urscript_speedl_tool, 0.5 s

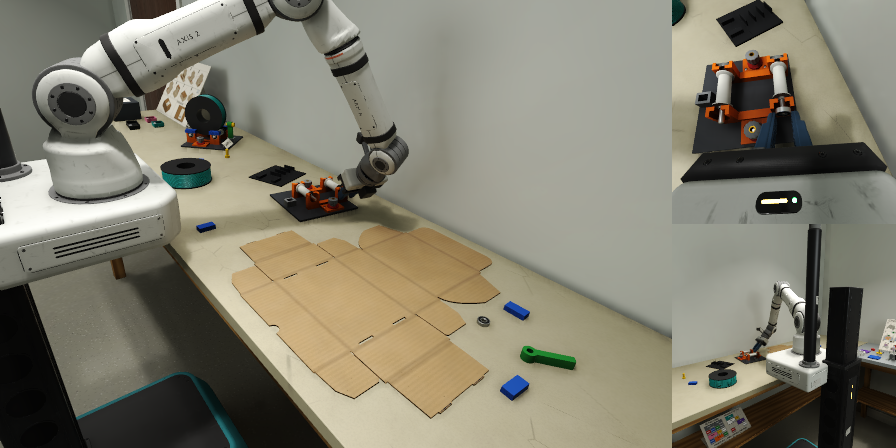R 51 434 1011, -35 70 62, 87 0 50, 21. Base. Camera 1294, 2 46 89, 100 -5 0

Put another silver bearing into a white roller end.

speedl(in_tool([0.000, -0.003, 0.003, 0.02, 0.00, -0.03]), a=5)
rq_move(255)
set_base([0.000, 0.000, 0.000])
